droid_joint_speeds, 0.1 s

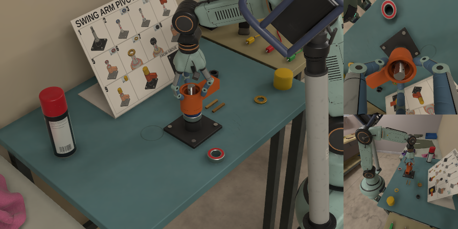R joints -28 3 96 -5 73 4, 380 188 157, 0 -1 -100, 91 42 0, 61, tips 0 -39 146, 33 19 146, -34 20 146. Torso joints 247. Base. Camera -506 1112 1104, 56 -53 -63, -72 -70 -5

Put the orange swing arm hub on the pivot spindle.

[0.03, 0.03, 0.15, 0.02, -0.17, -0.02, 0.68, 0.000, 0.000, 0.000, 0.000, 0.000, 0.000, 0.000, 0.000, 0.000, 0.000, 0.000, 0.000, 0.00]
